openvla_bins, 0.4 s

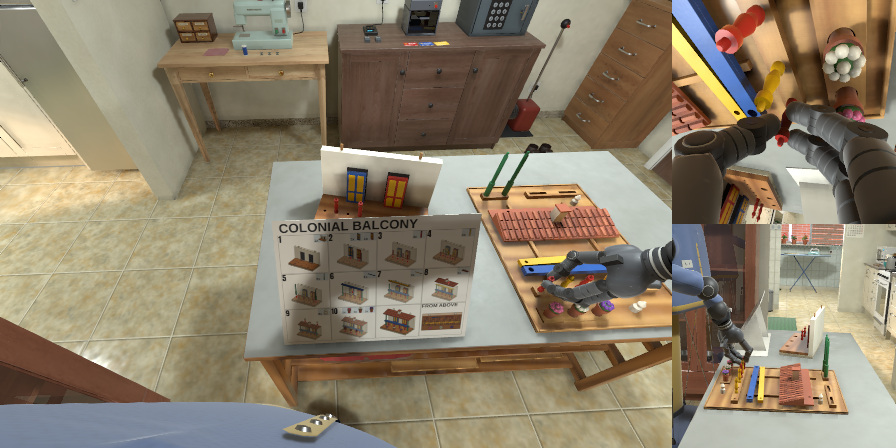R 529 137 713, -37 34 87, -35 82 -46, 5, tips 0 -15 177, 15 11 178, -15 14 179. Base. Camera 1484, -1 -65 -76

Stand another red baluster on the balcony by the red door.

128 128 128 128 128 128 0 128 140 124 128 122 125 128 118 124 128 128 128
